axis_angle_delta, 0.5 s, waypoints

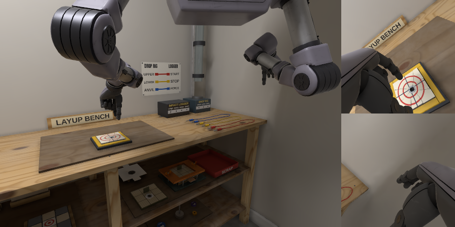R 329 -401 293, 20 -20 -96, 64 -71 28, 96, tips 15 -12 123, 26 105 124, 5 106 125, -16 106 122, -40 102 103. L 208 358 149, 0 0 -100, -87 -50 0, 33, tips 15 -13 125, 23 -79 126, 5 -44 74, -11 -40 66, -27 -38 59. Base. Camera -588 186 338, 97 -8 -23, -9 -100 0

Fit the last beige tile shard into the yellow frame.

done
